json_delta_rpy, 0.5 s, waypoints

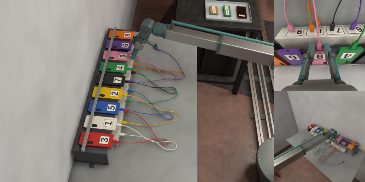R 1087 -195 128, 34 0 -94, 1 100 0, 25. Base. Camera 903 1226 1434, 8 -66 -75, -99 -11 0

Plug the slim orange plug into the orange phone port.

{"arm": {"position": {"x": -131.6, "y": -103.9, "z": 12.2}, "rotation": {"roll": -0.4, "pitch": 8.9, "yaw": 16.6}}, "base": {"forward": 0.0, "left": -0.2, "turn_left": 0.0}}
